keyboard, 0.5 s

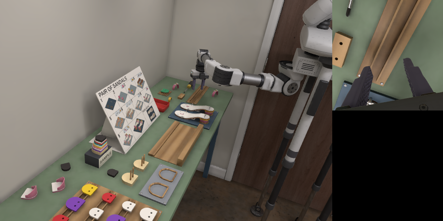R 282 680 1629, 1 100 -1, 96 -1 27, 49. Base. Camera 761, 5 47 88, 99 -11 0

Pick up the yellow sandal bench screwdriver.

> a5 f1 w112 e19
